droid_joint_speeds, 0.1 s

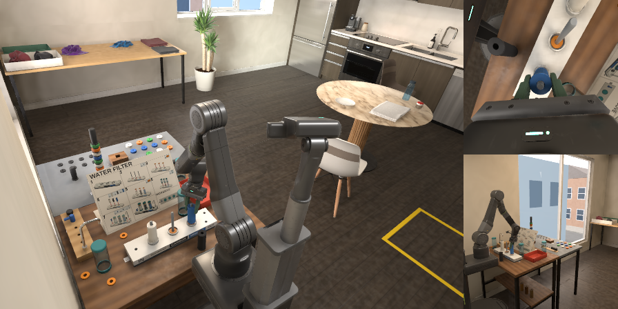R joints -4 35 109 18 46 -134, 392 9 135, -15 21 -97, 83 56 0, 39. Torso joints 479. Base. Camera -510 480 1141, 66 -50 -56, -55 -83 8

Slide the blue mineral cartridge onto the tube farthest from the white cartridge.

[0.00, 0.04, 0.01, 0.02, -0.05, -0.02, 0.75, 0.000, 0.000, 0.000, 0.00]
